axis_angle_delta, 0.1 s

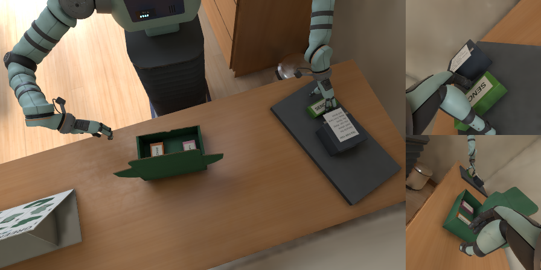R 449 -264 152, 9 14 -99, 28 95 16, 29, tips 13 18 105, 18 60 105, 3 60 105. L 453 548 47, 14 4 -99, -93 -32 -14, 81, tips 12 11 103, 18 -86 105, 3 -89 105. Base. Camera 825 32 983, -34 4 -94, 20 98 -3

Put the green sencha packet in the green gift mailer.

right position: 0.0 0.0 0.0; gripper: 2.9; thumb: 0.0 0.0 0.0; index: 0.0 -0.1 0.0; middle: 0.0 0.0 0.0
left position: -0.5 -0.2 -0.5; rotation: -0.23 0.97 0.00 1.5; thumb: 0.0 0.0 0.0; index: 0.0 -0.4 -0.1; middle: 0.0 0.0 0.0
base: 0.0 0.0 0.0
